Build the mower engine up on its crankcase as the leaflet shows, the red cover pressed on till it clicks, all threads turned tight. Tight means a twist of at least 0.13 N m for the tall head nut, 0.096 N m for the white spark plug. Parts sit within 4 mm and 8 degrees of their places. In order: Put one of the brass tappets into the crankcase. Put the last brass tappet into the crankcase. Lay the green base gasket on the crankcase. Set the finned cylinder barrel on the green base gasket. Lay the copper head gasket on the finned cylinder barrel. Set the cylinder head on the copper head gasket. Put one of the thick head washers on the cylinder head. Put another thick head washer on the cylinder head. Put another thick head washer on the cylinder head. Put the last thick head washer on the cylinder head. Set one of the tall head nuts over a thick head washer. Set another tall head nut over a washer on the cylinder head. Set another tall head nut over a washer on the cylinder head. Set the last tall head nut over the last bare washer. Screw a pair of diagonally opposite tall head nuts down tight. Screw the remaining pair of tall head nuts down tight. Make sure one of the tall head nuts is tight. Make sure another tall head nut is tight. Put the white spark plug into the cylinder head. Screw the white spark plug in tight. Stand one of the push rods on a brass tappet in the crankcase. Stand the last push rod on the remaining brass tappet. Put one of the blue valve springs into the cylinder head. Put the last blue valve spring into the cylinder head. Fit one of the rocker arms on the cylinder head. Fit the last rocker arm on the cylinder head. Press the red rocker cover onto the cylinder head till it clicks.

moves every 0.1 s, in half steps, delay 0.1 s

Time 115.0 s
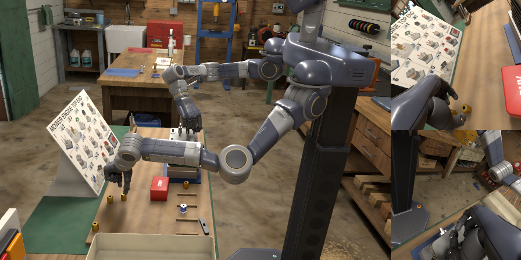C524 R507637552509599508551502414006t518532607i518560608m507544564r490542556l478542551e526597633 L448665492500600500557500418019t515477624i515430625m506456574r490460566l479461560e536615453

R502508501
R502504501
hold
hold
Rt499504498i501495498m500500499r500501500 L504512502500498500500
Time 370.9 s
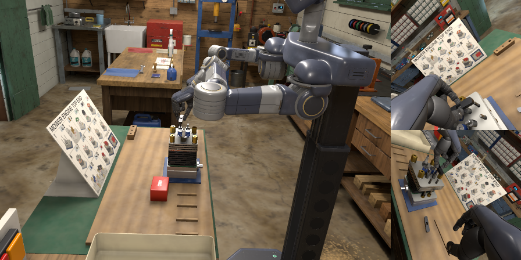C524 R510625610500600500418500442013t515527624i515567626m506543574r490540566l479539560e595582670 L494622553498600500600502500002t515467624i517443626m507455563r490457556l478458551e516578474

R502498496 L502498495
R502498495 L503498493
R502498495
hold
hold
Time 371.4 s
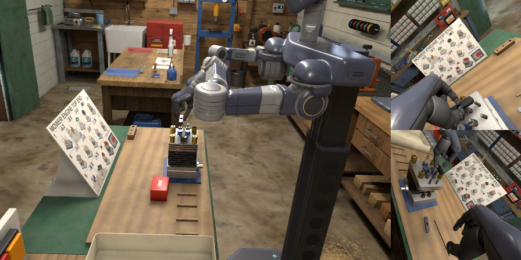C524 R510625609500600500418500442013t515527624i515567626m506543574r490540566l479539560e594581670 L494622552498600500600502500002t516467624i517443626m507455563r489457556l478458551e516578474

hold
L501502498
L501506498499498502500
L502508496
L501510498497498501500
L501510498
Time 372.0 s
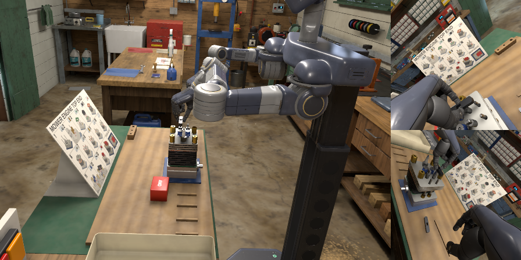C524 R510625609500600500418500442013t515527624i515567626m506543574r490540566l479539560e594581670 L494624552497600499600503501002t516467624i517443626m507455563r489457556l478458551e516578475

L501510498
L502510496
L502508496
hold
hold
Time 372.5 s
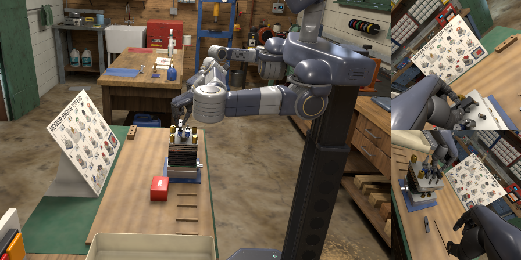C524 R510625609500600500418500442013t515527624i515567626m506543574r490540566l479539560e594581670 L494627552497600498600503501002t516467624i517443626m507455563r489457556l478458551e516580475

R502500496500502500500 Lt502483494
R499510488500512500500 Lt501492498i501509497
R495526478500524500500 Lt500501500i500499500
R489558466501538498500 Lt500502500i500498500
R485588456503548499500 L502494496t500502500i500497500
